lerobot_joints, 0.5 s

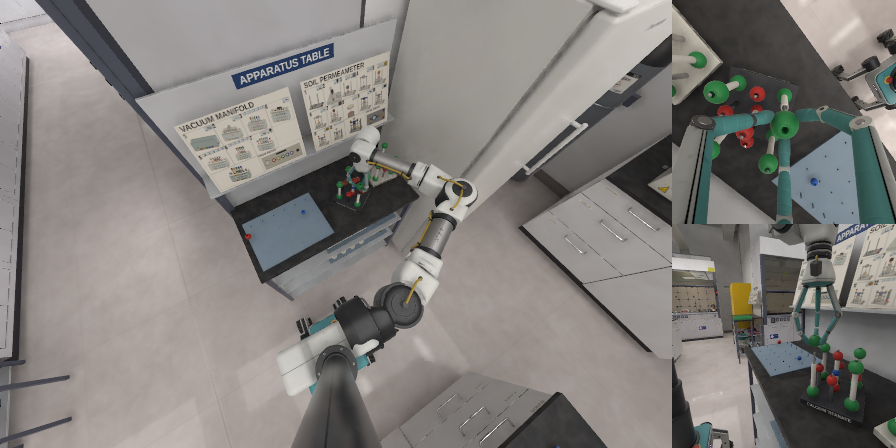R joints 97 66 -97 100 92 -88 -79, 562 -431 205, 0 0 -100, -39 92 0, 29, tips 0 -20 199, 19 11 199, -19 12 199. Torso joints 451. Base. Camera 35 -39 1105, 39 -19 -90, -45 -89 0
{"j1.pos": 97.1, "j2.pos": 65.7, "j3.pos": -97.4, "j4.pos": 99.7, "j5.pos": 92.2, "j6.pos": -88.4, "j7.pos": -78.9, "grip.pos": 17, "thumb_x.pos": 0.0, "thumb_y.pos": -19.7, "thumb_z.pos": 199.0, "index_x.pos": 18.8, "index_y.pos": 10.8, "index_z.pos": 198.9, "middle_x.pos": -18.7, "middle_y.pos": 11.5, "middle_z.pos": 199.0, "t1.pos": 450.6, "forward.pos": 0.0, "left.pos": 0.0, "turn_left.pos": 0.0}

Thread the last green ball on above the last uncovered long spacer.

{"j1.pos": 95.3, "j2.pos": 66.1, "j3.pos": -97.4, "j4.pos": 99.0, "j5.pos": 92.5, "j6.pos": -86.2, "j7.pos": -80.1, "grip.pos": 9, "thumb_x.pos": 0.0, "thumb_y.pos": -11.5, "thumb_z.pos": 196.6, "index_x.pos": 9.4, "index_y.pos": 4.3, "index_z.pos": 195.9, "middle_x.pos": -9.4, "middle_y.pos": 5.1, "middle_z.pos": 196.1, "t1.pos": 450.6, "forward.pos": 0.0, "left.pos": 0.1, "turn_left.pos": 0.0}
